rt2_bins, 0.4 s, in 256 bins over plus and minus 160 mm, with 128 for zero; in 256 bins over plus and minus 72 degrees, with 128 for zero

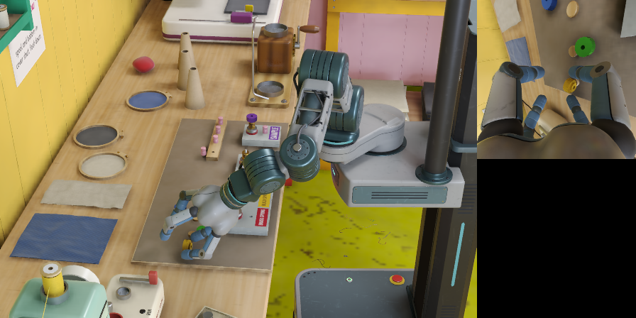R 531 461 57, 66 -17 -73, -33 81 -49, 65, tips 0 -42 158, 43 0 157, 0 42 157, -42 0 158. Base. Camera 366 1797 1096, 3 -84 -54, -100 -2 -1

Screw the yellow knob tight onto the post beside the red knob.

0 132 127 123 135 157 129 152 128 128 128 128 128 128 128 128 128 128 128 128 128 128 128
